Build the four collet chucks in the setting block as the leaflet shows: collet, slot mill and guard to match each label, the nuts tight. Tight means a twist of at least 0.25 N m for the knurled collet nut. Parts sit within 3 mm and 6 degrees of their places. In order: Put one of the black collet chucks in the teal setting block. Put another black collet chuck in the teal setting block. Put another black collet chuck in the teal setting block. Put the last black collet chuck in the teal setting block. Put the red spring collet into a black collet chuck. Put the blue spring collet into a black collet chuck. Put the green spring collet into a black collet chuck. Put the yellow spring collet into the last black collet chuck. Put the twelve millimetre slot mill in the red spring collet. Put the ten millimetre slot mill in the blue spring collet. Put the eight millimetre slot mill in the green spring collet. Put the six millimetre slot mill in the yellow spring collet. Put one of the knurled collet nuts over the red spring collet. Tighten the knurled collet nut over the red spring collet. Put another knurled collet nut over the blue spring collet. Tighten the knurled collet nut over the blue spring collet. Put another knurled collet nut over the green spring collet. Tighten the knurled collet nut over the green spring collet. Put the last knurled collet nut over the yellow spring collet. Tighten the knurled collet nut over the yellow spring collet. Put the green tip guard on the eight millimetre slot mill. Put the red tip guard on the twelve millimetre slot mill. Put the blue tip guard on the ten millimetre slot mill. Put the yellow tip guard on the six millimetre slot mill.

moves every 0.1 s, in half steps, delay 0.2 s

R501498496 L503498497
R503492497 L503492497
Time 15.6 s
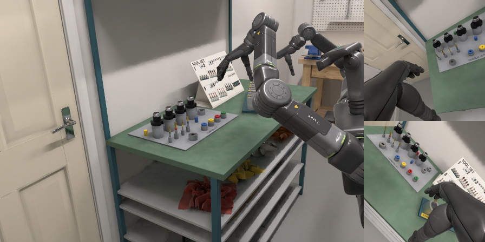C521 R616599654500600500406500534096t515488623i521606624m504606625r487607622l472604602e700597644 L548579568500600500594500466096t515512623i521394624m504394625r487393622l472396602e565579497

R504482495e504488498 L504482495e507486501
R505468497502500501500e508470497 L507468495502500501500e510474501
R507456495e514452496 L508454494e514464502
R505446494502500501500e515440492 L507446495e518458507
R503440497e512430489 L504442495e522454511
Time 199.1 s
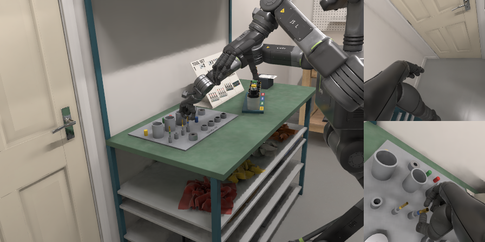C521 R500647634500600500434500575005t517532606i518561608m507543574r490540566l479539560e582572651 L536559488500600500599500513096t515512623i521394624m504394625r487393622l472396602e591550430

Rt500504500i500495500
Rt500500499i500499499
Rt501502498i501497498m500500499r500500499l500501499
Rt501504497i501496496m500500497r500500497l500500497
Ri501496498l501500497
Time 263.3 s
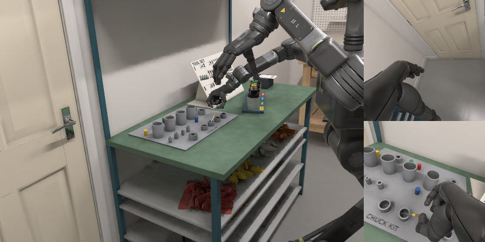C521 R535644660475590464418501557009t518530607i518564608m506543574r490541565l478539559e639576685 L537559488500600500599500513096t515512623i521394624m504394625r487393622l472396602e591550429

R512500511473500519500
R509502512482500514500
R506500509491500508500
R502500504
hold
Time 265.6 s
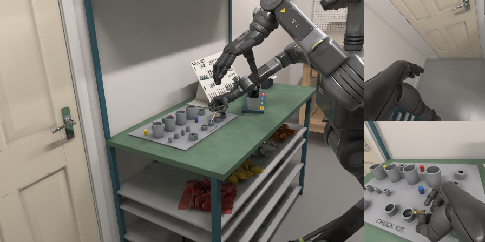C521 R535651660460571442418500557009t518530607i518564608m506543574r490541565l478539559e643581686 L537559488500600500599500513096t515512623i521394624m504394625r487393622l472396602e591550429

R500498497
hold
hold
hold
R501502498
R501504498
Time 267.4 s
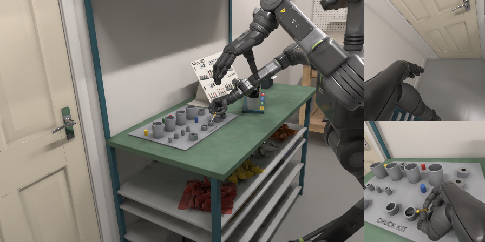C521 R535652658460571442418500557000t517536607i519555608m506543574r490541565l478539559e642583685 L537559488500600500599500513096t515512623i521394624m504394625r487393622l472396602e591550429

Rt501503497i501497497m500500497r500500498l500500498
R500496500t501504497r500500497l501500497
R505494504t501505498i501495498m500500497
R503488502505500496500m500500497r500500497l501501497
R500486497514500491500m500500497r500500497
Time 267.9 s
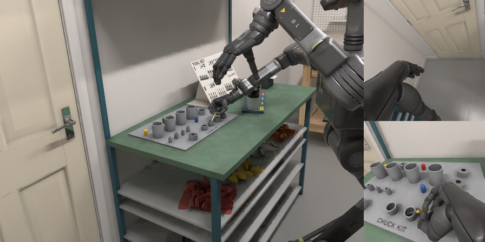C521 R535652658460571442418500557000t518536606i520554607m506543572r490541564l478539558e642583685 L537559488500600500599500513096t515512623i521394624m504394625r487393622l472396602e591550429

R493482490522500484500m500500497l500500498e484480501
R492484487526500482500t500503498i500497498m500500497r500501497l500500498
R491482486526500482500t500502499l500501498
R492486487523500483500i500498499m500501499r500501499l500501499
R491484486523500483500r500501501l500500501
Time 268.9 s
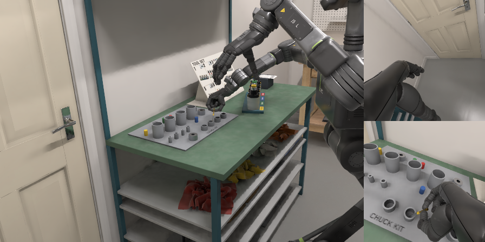C521 R533647656481594473418500557000t517536606i519553608m506544567r490542560l478540554e631577684 L537559488500600500599500513096t515512623i521394624m504394625r487393622l472396602e591550429

R489490484526500482500
R489490482526500482500
R491492483523500483500e444484478
R491496483523500483500e439480474
R489494484525500484500e442484471
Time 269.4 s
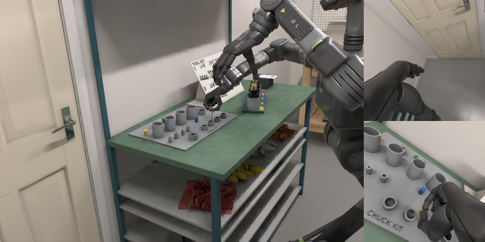C521 R531645653494599492418500557000t517536606i519553608m506544568r490542560l478540554e620575681 L537559488500600500599500513096t515512623i521394624m504394625r487393622l472396602e591550430

R490498483526500482500
R491484486520500487500
R497482490
R498466499504500498500
R502458501
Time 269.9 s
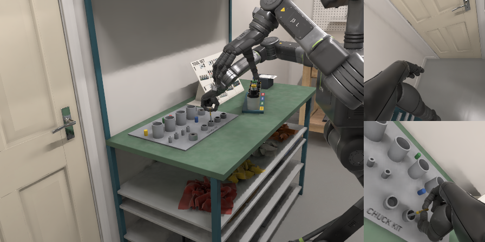C521 R528643649509599512418500557000t517536606i519553608m506544568r490542560l478540554e606572674 L536559488500600500599500513096t515512623i521394624m504394625r487393622l472396602e592549429

R504462501
R503474500
R500486500
hold
hold
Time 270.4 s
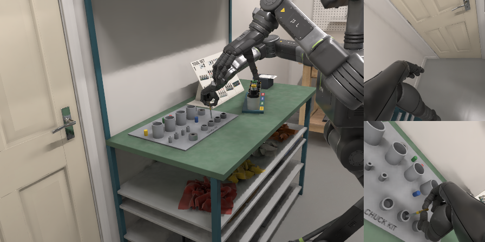C521 R528636649509599513418500557000t517536606i519553608m506544568r490542560l478540554e607569674 L537559488500600500599500513096t515512623i521394624m504394625r487393622l472396602e592549429

R503498500
hold
R504496501
R516492509500504500500
R530484523500508500500
R553476540499514502500
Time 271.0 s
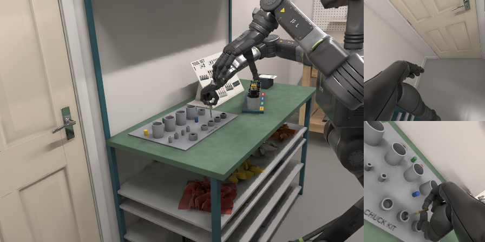C521 R528635649509599513418500557000t517536606i519553608m506544568r490542560l478540554e607569674 L536559488500600500599500513096t515512623i521394624m504394625r487393622l472396602e592549429

R570468553500520503500
R583464563502528504500
R588460567503534502500t501502499i500497498
R585460567503538502500t501503499m500500499
R582462564502540501500r500500499l501500499
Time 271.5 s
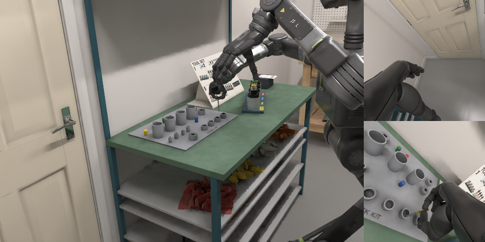C521 R544629662509599512429498570000t517536606i519553608m506544568r490542560l478540554e625568682 L537559488500600500599500513096t515512623i521394624m504394625r487393622l472396602e592549429

R580462563503540502500t501504499i501496498m500500498r500501498l501501499
R580464560503540502500t501504498i501496497m500500497l500501498
R580464560504538501500r500501498
R580462563504540501500t501505498i501495497m500501498l500501498
R582462564504538501500m500501498r499501498
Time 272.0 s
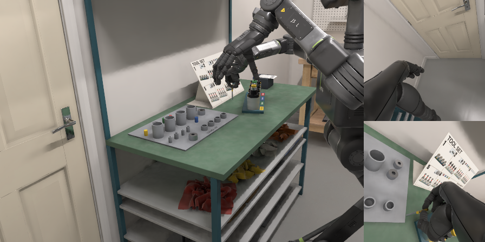C521 R562620676510599511454495588000t518536606i519553608m506544566r490542558l479541553e639570685 L537559488500600500599500513096t515512623i521394624m504394625r487393622l472396602e592549429

R585460567504538501500
R585462567503534500500
R580462563503530500500
R568474552503520500500
R549486537503512500500
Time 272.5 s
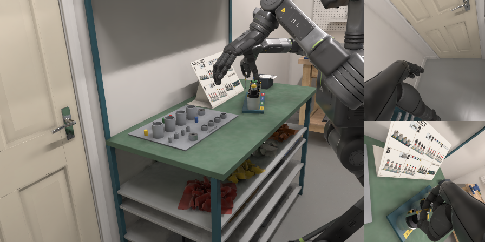C521 R585610694512599510487492599000t518537606i519553608m506545563r489543556l478542551e660574685 L537559488500600500599500513096t515512623i521394624m504394625r487393622l472396602e592549429

R527500521
R510508507501502498500
R500508500
hold
hold
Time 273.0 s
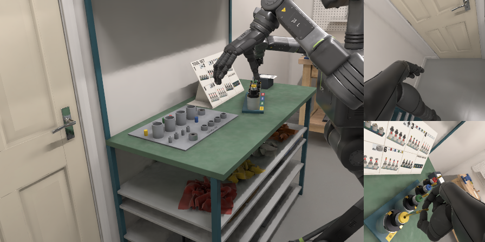C521 R594609701513599510495491599000t518537606i519553608m506545563r489543556l478542551e666576684 L537559488500600500599500513096t515512623i521394624m504394625r487393622l472396602e592549429

hold
R501498496
R502500494e502510497
R504502495
R500502497
R498504499
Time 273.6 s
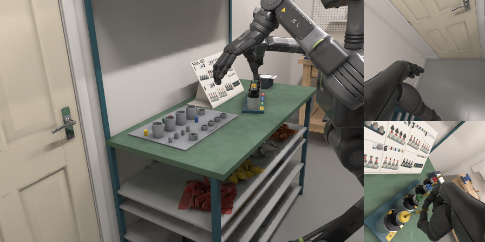C521 R595610701513599510495490599000t518537606i519553608m506545563r489543556l478542551e666578684 L537559488500600500599500513096t515512623i521394624m504394625r487393622l472396602e592549429

R498506499
R498506499
R498504499
hold
hold
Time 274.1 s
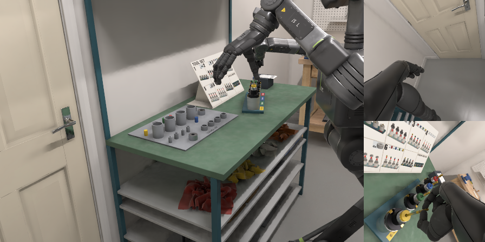C521 R595611701513599510495490599000t518537606i519553608m506545563r489543556l478542551e667578684 L537559488500600500599500513096t515512623i521394624m504394625r487393622l472396602e592549429

R500498497
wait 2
R498514499
R498528499
R497538500
R497536500
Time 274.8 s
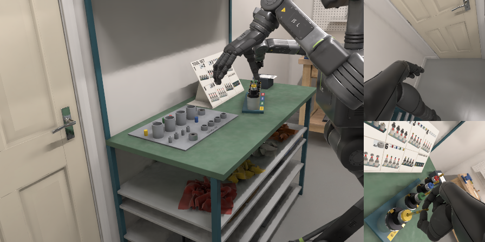C521 R595614701513599510495490599000t518537606i519553608m506545563r489543556l478542551e667578684 L537559488500600500599500513096t515512623i521394624m504394625r487393622l472396602e592549429

R499530502
R500518500
hold
R500500497
hold
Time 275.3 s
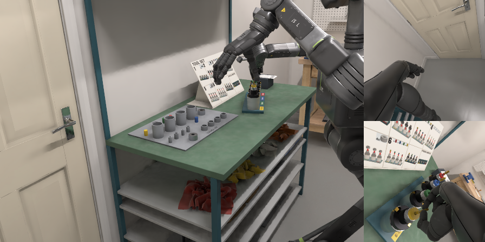C521 R594621701513599510495490599000t518537606i519553608m506545563r489543556l478542551e667577684 L537559488500600500599500513096t515512623i521394624m504394625r487393622l472396602e592549429

hold
R498500499t501503499i501496498
Rt500501500i500499500
Rt500499500i500501500
Rt500499500
Rt500498500i500502500
Rt500497501i499502500
Rt500494501i499508500m500499502r500499501l500499501
Rt499491500i498511500m500499505r500500503
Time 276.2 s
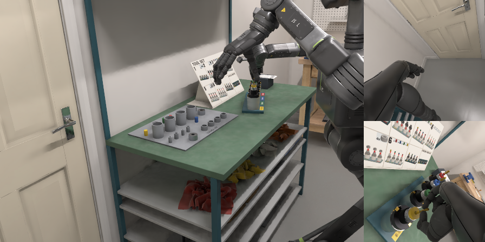C521 R594621701513599510495490599000t518535606i519555608m506545563r489543556l478542551e667577684 L537559488500600500599500513096t515512623i521394624m504394625r487393622l472396602e592549429

Rt500495499m500500506r500499504l501498505
Rm500500506r501497505l500499503
R498494499m500500506r500498506l501499506
R498478499m500499505
R498458499r500500503l501499504
